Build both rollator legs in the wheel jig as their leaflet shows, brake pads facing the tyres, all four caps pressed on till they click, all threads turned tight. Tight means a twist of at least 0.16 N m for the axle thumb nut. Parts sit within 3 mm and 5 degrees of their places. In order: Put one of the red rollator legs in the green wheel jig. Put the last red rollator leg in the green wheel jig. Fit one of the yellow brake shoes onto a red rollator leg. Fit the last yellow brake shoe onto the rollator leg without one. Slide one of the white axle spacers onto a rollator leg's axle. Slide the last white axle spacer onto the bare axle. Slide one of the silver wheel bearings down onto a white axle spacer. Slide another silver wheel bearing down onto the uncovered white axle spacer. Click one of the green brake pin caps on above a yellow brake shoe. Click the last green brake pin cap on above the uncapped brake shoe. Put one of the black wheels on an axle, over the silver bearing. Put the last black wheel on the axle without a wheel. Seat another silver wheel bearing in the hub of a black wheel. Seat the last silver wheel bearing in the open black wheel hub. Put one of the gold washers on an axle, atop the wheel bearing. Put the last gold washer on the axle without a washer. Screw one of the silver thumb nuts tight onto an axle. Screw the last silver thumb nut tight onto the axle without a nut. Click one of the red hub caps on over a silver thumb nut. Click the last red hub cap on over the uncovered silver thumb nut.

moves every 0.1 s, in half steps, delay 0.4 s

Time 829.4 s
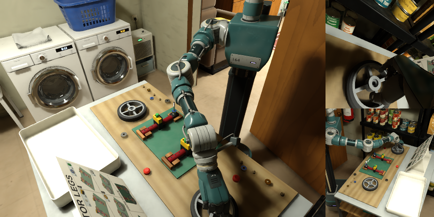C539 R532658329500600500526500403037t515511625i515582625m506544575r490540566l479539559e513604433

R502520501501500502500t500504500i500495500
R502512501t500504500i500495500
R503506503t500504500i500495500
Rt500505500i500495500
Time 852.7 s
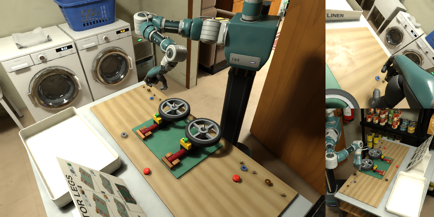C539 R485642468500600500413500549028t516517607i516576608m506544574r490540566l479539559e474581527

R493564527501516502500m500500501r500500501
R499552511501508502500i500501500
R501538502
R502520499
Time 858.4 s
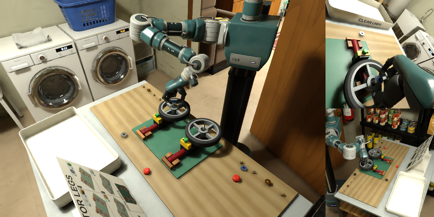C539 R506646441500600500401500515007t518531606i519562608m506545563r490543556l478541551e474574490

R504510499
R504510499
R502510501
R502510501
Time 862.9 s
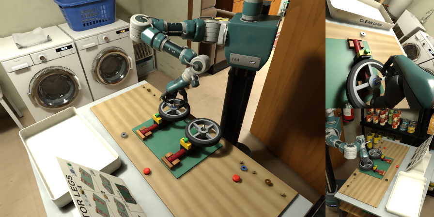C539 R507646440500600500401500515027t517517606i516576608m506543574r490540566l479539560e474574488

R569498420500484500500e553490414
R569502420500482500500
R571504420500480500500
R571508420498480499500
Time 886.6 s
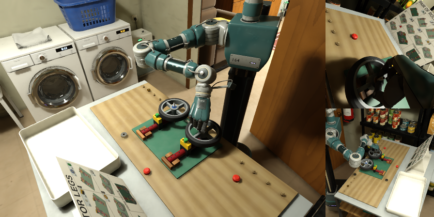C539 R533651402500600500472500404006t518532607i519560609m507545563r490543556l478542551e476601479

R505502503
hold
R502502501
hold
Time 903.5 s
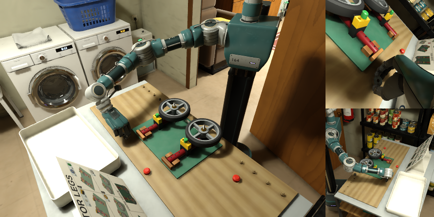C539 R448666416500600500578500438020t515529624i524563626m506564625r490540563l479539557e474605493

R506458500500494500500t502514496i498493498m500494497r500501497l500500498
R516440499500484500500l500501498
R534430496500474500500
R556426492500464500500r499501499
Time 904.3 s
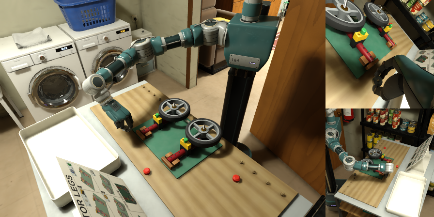C539 R453653415500600500586500449020t515529624i524563626m506564625r491540557l479540552e473601493

R603468483500436500500i498489496l500501500
R606474485500434500500
R606478485502434499500e519492441
R607482482502436499500e522488438
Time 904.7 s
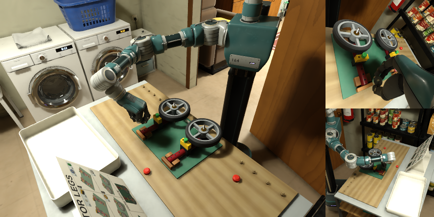C539 R471641412500600500599500487019t515529624i524563626m506564625r490542556l478541551e473597488

R607486482500436500500e524474437
R608490484500440500500e526458437
R608492484502444499500
R608496484502450499500
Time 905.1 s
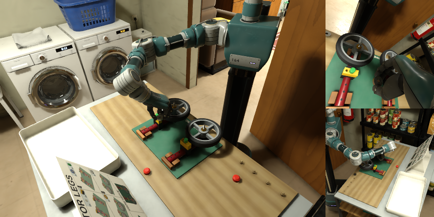C539 R493636409499600500594501535019t514529624i524563625m505564625r490543556l478542551e476596477

R601500484499456498500
R590504487499466498500
R570510491500478500500t503519494i499491497
R546516495500488500500t503517495i499492498m500493497
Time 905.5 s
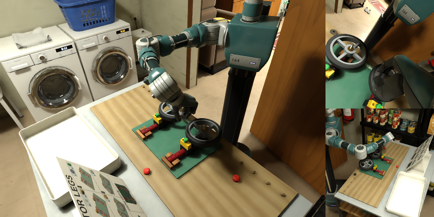C539 R515634405499600500570500572019t514529624i524563625m505564625r490543556l478542551e482589464

R526518497t502514496i499493498
Rm500494497
R504502501
Re501442498
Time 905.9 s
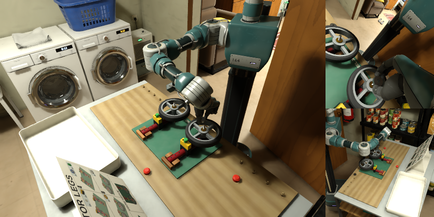C539 R532636402500600500552500585019t514529624i524563625m505564625r490543556l478542551e489591452

hold
R502500499
R502506499e501496498
R502510501e500492500
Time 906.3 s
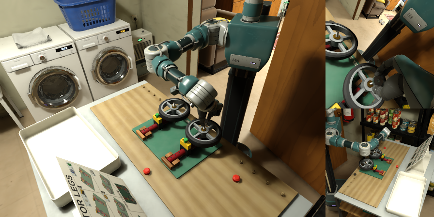C539 R534638402500600500551500586020t515529624i524563625m506564625r490543556l478542551e491593451

R502510501e500492500
R502510501e497490497
R502510501e501488496
R502508501e501492498
R504508501e501492498
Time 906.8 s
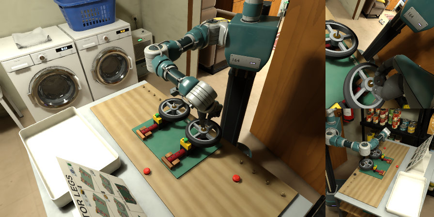C539 R534639402500600500552500586020t515529624i524563625m506564624r490543556l478542551e491592451

R504512501e501494498
R502510501
R502510499
R502510501
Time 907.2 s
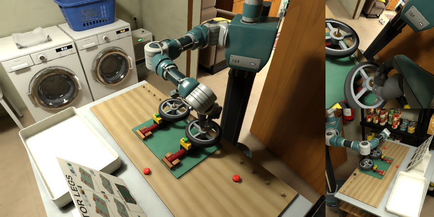C539 R534641402500600500551500586020t515529624i524563625m506564624r490543556l478542551e491590451

R502508501
hold
Rt501516495i499491497m500493498
Rt501518494i498490497m500492497
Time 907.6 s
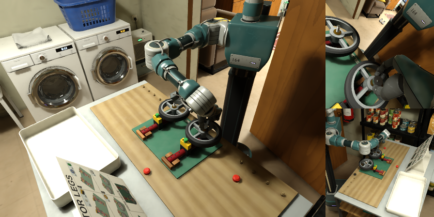C539 R534644402500600500552500586020t515529624i524563625m506564624r490543556l478542551e491589450

Rt502520494i498489497m500491497
R502502501500506500500
R502502501500518500500
R504502501500536500500
R504502501500560500500
R502502501500580500500e463502552
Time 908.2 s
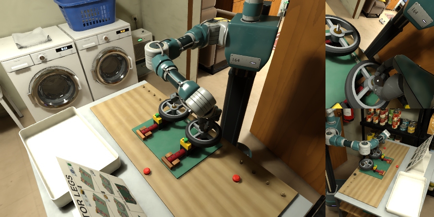C539 R534645402500600500552500586019t515529624i524563625m506564624r490543556l478542551e491590451

R502504501500596500500
R504504501498608501500e453500584
R504502501498612501500
R502504499499610498500e462488588
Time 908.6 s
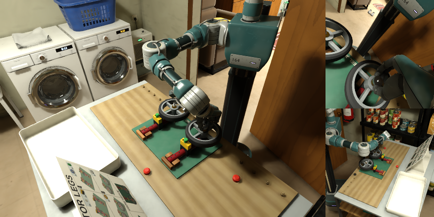C539 R534645402500600500572500570019t514529624i524562625m506564625r490543556l478542551e487591455

R502504499499608498500
R504502499498604499500e481462566
R504502499498590499500
R504502499498576499500
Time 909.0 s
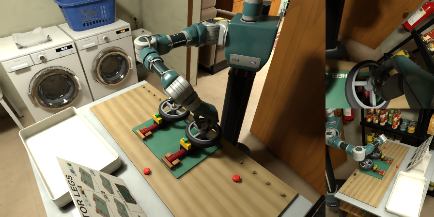C539 R534645402499600500600501502019t514529624i524562625m506564625r490543556l478542551e478590471

R502504499500570500500e501466516
R502504501500570500500
R502502501501570502500t504521494
R502504501500570500500e506496484
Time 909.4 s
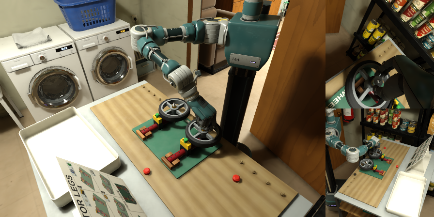C539 R535645402500600500580501441019t514529624i524562625m506564625r490543556l478542551e474583485

R502504499500578500500
R502502499500588500500
R502504499501598502500e523504427
R502504499501606502500
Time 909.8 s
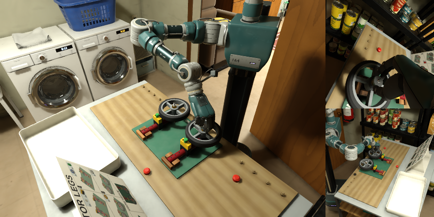C539 R535645402500600501535501406019t513529624i524562625m506564625r490543556l478542551e474578486

R502502499501612502500e549504395
R502502499501612502500
R502502501501612502500e561490406
R502504501502612501500e572448415
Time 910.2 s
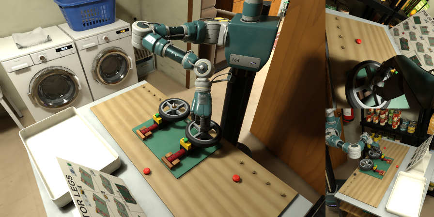C539 R535645402501600500473501404019t514529625i524562625m506563625r490543556l478542551e477578476

R502502501502602501500e576428431
R502502501501584502500e565434452
R502502501501556502500e546456470
R502500501502528501500
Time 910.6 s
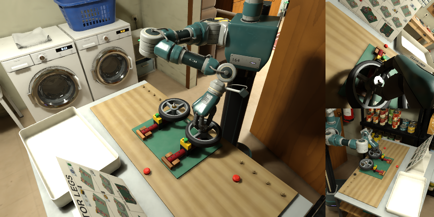C539 R534645402501600499412501453019t514529625i524561625m506563625r490543556l478542551e488578456

R502502501502508499500
hold
hold
R505502503500496500500t502511497i499495498m500496498
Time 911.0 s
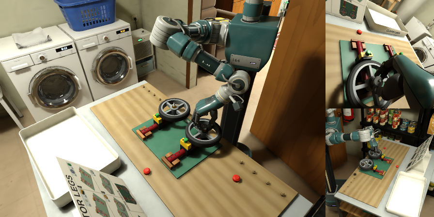C539 R534645401500600499401500511018t514529625i524561625m506564625r490543556l478542551e501565445

R503502503500490500500t499500500i500499500m500499500
R503502503502478499500t500499500i500501500m500501500
R503502503502464501500t500499500i500501500m500502500
R503502503501434502500t500499500i500502500m500503500e479482529
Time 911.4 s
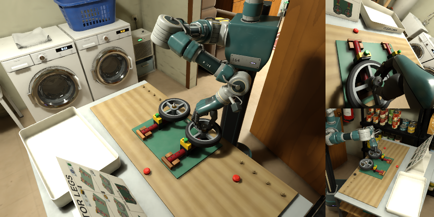C539 R534645402500600500401500515018t514529625i524561625m506564625r490543556l478542551e501564445

R503500503500406500500t499498500i500502500m500503500
R503498503500394500500t500495499i500507499m500505500r500500503l501498502e449484569
R501498502500390500500t500496499i499507499m500503500r500499504l500499502
R502498499500388500500t501498500r500497505l501498506e443500591
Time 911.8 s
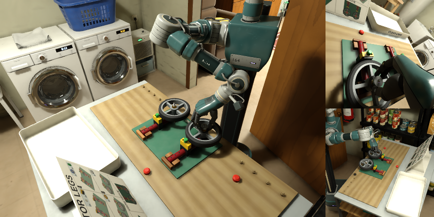C539 R534645402500600500400500499023t514526625i524563626m506565625r490543556l478542551e500564447

R502498499500390500500i500501500r500498506l500500504
R504498501498392501500t501501500r500500504l500499502e454504594
R502498501498394501500r500501503l500500502
R502498499498408501500r500500502
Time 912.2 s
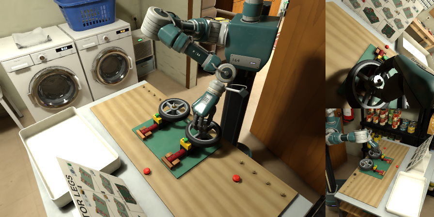C539 R534645402500600501426501433032t514523624i524569625m506570625r490542558l478541553e490560460

R501498498499426498500m501501501e503468526
R504498499499438498500l500500502e521448502
R501496498498448499500r500500501e518462497
R501496498498454501500e493510506
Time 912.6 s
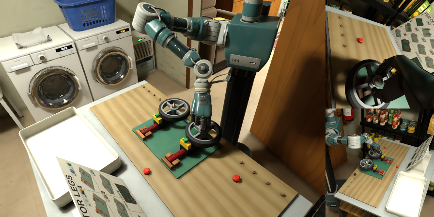C539 R534646402499600501496501400032t515523624i524570625m506570625r490541564l478540556e481560478

R499498498498458501500l501499501e471558515
R501502502500456500500e463584517
R502502501500446500500
R504500501500434500500
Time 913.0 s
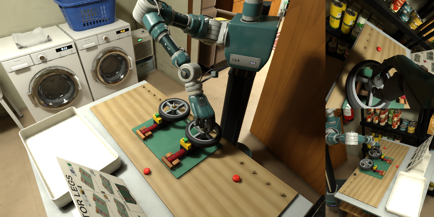C539 R535645402500600501543501410032t515523624i524570625m507571626r490540565l478540559e483553480

R504498501500426500500
R504498501500414500500e504550457
R504500501501398502500
R506500498500390500500e528532421
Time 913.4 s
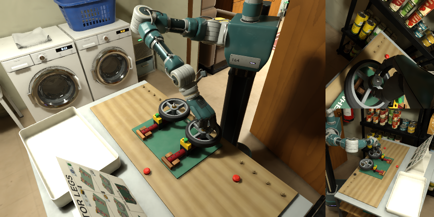C539 R534645402500600500571500429032t515523624i524570625m507571626r490540566l479539560e477567482

R504500501500390500500
R504500501501390502500e546510414
R502500501501390502500
R502500501501396502500e553498425
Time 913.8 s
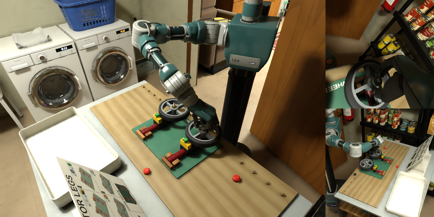C539 R534645402500600500597500475032t515523624i524570625m507571626r490540566l479539560e478578474

R502500501501404504500
R502498499499422504500
R502500499499442504500
R501500502499466504500
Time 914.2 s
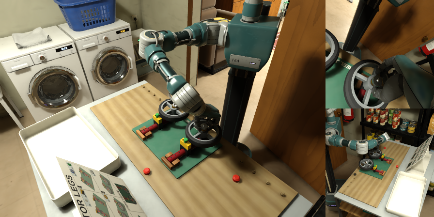C539 R535645402501600500579499561032t515523624i524570625m507571626r490540566l479539560e487582456

R502500501
hold
hold
R502500499t500504500i500497500m500494499
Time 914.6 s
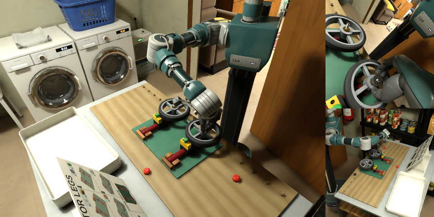C539 R535645402501600500533499594032t515523624i524570625m507571626r490540566l479539560e495581447

R502500501500502500500e500498500
R502500501500504500500i500497501m500494500e499496502
R501500502500506500500t500504500i500497500m500495500e500496500
R501500502500508500500i500496500m499500500
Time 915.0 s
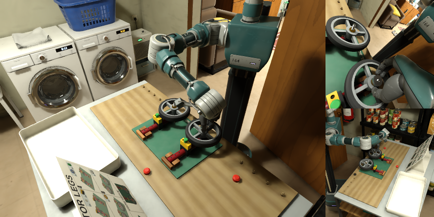C539 R535645402500600500528500596032t515523624i524570625m507571626r490540566l479539560e495581446

R502500499500514500500t500504500i500495500
R502500499500530500500t500501500i499500500m500498499
R502500501500550500500t501507499i499497499m500495499r500500499l500500499
R502500501500576500500t502509497i499495498m500493498r500500497l500500497e464506541
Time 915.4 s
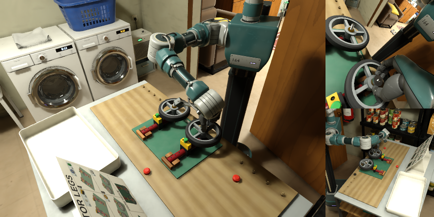C539 R535645402500600500531500595023t515528624i524567625m507565626r490540566l479539560e495580446

R502500499500598500500t502511497i499494498l501500497
R501500502500608500500t503513496i499494498m500494498r500500497e448496575
R501500502498610501500t502514496i499492498r500500497l501501497
R502498501498610501500t503515495m500493497e454488588
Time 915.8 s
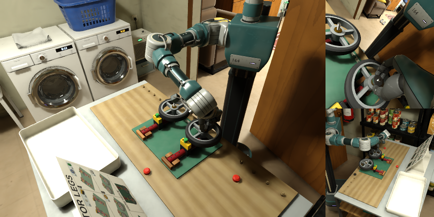C539 R535645402500600500550500586022t514529624i524566626m506564625r490540566l479539560e492581449

R502498501498610499500t503516495i499491498m499492497r500500497e462478588
R502500501498608499500r500500497l500500498
R502498501499602498500l500500498e484456567
R502498501500584500500r499501497l500500498
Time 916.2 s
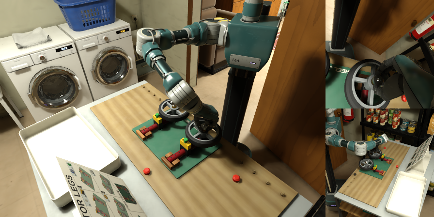C539 R534646401499600501598501519019t514530624i524565625m506563625r490540562l479539556e482581464

R504500501498566501500
R504500501498556501500l500501499e517434508
R504498501498554501500
R504498501500550500500m500494498r500501499l500501499e530430489
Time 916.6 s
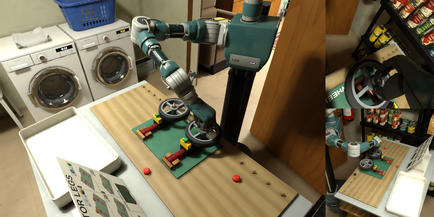C539 R534646402500600501584501446018t514530624i524565625m505562625r491540559l479540553e476574480

R505500503500548500500e512472497
R503500503500546500500e490518507
R503500503500546500500t504516495r500501499l500501499e479548508
R504500501502554499500e476566503
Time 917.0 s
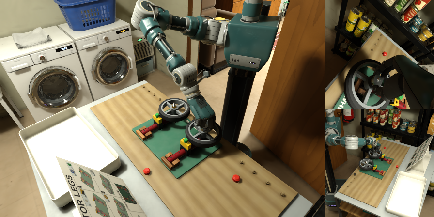C539 R534646402499600500555500417018t514530624i524565625m505562625r490541557l479541552e480559482

R504500501500576500500e486564481
R502500501500598500500
R504500501501608502500
R504500499501610502500e543504403
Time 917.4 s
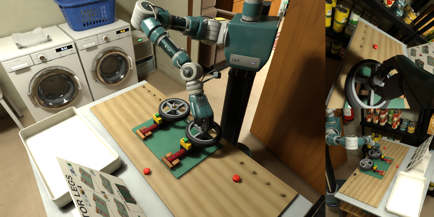C539 R534646402500600501525501403018t514530624i524565625m505562625r490542556l478542551e480560482

R504500499501612502500
R502500499501612502500e556506405
R501500502501612502500
R501500502502610501500e553512429
